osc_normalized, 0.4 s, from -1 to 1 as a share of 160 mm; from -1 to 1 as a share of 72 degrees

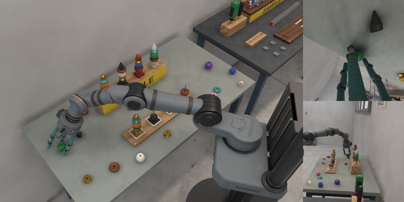R 852 120 886, 43 28 -86, -72 -46 -51, 68. Base. Camera 276 707 2027, 14 -63 -76, -98 -22 0

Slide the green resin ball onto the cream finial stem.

[0.002, 0.000, -0.007, 0.000, 0.000, 0.000, 0.22, 0.000, 0.000, 0.000]
